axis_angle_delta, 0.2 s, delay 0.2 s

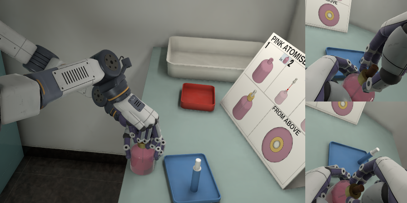R 663 16 893, 0 0 -100, 96 -28 0, 21, tips 16 30 124, 24 66 125, 6 66 125, -10 40 63, -21 39 56. L 665 15 848, 12 -87 -47, -99 -13 0, 58, tips 16 -10 124, 24 -82 126, 6 -84 125, -10 -43 56, -22 -42 51. Camera 729 -658 1449, -6 84 -54, 100 9 4

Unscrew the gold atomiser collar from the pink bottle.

right position: 0.0 0.0 0.0; rotation: 0.01 0.00 1.00 46.3; gripper: 0.6; thumb: 0.0 1.5 -0.5; index: -0.1 -0.7 -0.2; middle: -0.1 -0.7 -0.3; ring: 0.0 0.0 -0.3; little: 0.0 0.0 -0.3
left position: 0.0 0.0 -0.1; rotation: 0.29 0.54 0.79 0.1; gripper: 4.3; thumb: 0.1 -2.4 -0.3; index: -0.1 1.2 -0.1; middle: 0.0 1.1 -0.2; ring: 0.0 0.0 0.0; little: 0.1 0.1 0.0
